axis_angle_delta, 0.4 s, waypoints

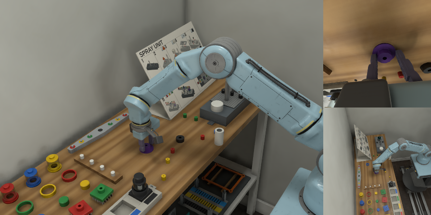R 666 104 19, 1 -1 -100, 0 -100 1, 39. Base. Camera -19 835 807, 53 -66 -53, -79 -61 -4

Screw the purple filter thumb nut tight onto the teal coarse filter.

position: 0.0 0.0 0.0; rotation: 0.15 -0.05 -0.99 0.2; gripper: 0.0
base: 0.0 0.0 0.0
